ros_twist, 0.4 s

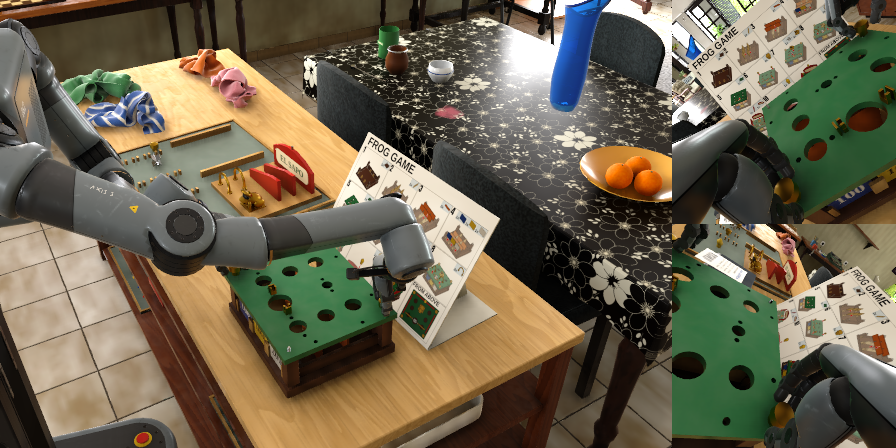R 681 -247 135, 0 0 -100, 22 97 0, 25, tips 17 26 123, 25 68 124, 6 68 124, -13 40 67. L 428 -54 133, 1 0 -100, -96 -30 -1, 25, tips 17 -26 124, 25 -67 125, 6 -67 125, -13 -40 67. Base. Camera 326 -1125 983, 23 78 -58, 96 -29 -1

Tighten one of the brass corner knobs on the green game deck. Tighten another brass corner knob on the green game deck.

right_twist: {linear: {x: 0.000, y: 0.000, z: 0.000}, angular: {x: 0.00, y: 0.00, z: 0.00}}
right_gripper: {position: 0.021}
right_thumb: {thumb_x: -0.002, thumb_y: 0.003, thumb_z: 0.000}
right_index: {index_x: -0.001, index_y: -0.001, index_z: 0.000}
right_middle: {middle_x: 0.000, middle_y: -0.003, middle_z: 0.000}
right_ring: {ring_x: 0.000, ring_y: 0.000, ring_z: 0.000}
left_twist: {linear: {x: 0.000, y: 0.000, z: 0.000}, angular: {x: 0.00, y: 0.00, z: 0.00}}
left_gripper: {position: 0.005}
left_thumb: {thumb_x: 0.003, thumb_y: -0.033, thumb_z: -0.007}
left_index: {index_x: -0.004, index_y: 0.020, index_z: -0.004}
left_middle: {middle_x: 0.000, middle_y: 0.019, middle_z: -0.006}
left_ring: {ring_x: 0.000, ring_y: 0.000, ring_z: -0.005}
cmd_vel: {linear: {x: 0.000, y: 0.000}, angular: {z: 0.000}}
